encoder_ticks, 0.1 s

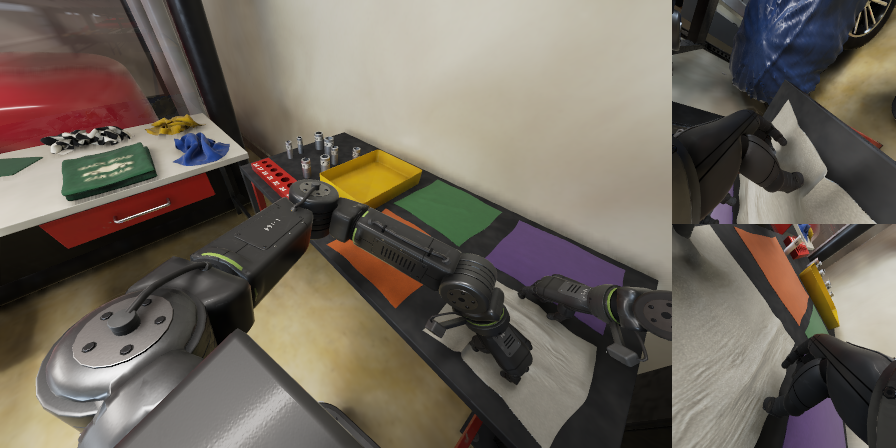R joints 94 50 -111 94 103 -32 -41, 573 -174 32, 25 -6 -97, 31 95 2, 29, tips 13 11 105, 13 68 106, 5 36 62, -8 33 56, -18 32 50. L joints 78 20 -93 109 75 -46 -22, 393 -111 33, 24 -9 -97, 30 95 -2, 26, tips 12 -12 104, 13 -66 106, 5 -37 62, -8 -34 56, -18 -32 50. Torso joints 585. Base. Head 36 44. Camera 120 47 510, 58 43 -69, 59 -81 0
3112,2617,785,3120,3219,1682,1578,29,13,11,105,13,68,106,5,36,62,-8,33,56,-18,32,50,2932,2271,985,3289,2906,1522,1798,26,12,-12,104,13,-66,106,5,-37,62,-8,-34,56,-18,-32,50,585,0,0,2048,2460,2544

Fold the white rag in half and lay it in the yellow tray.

3113,2607,781,3111,3211,1681,1590,24,13,14,105,13,63,105,6,37,62,-8,34,56,-18,32,49,2932,2268,981,3289,2907,1517,1795,23,12,-14,104,13,-64,105,5,-37,62,-9,-34,56,-18,-32,50,585,0,0,2048,2460,2544
